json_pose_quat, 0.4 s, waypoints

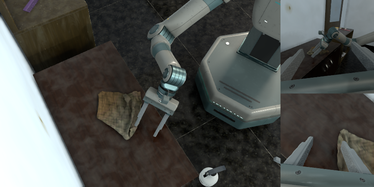R 756 -258 557, 62 -4 -78, 10 -99 13, 76. L 630 177 807, 4 -100 -7, -98 -5 21, 128. Camera 1133 -57 1664, -40 -25 -88, -55 83 1
{"right": {"position": [0.756, -0.258, 0.557], "rotation": [0.047, 0.941, 0.069, 0.327], "gripper": 0.076}, "left": {"position": [0.630, 0.177, 0.807], "rotation": [0.523, 0.578, -0.448, 0.438], "gripper": 0.128}}

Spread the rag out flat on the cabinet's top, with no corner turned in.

{"right": {"position": [0.740, -0.305, 0.608], "rotation": [-0.002, 0.944, 0.052, 0.325], "gripper": 0.128}, "left": {"position": [0.630, 0.176, 0.807], "rotation": [0.523, 0.578, -0.449, 0.438]}}
